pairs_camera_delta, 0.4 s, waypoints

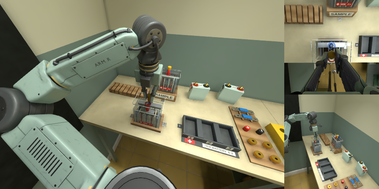R 30 5 449, 6 64 77, 95 20 -24, 20. Base. Head -2 42. Camera 496, 0 -74 -67

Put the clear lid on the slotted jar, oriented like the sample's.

position x=+0 y=+14 z=+12 rotation rx=+1.8 ry=+1.9 rz=-2.1 grip=-20 | base forward=+0 left=+0 turn_left=+0.0
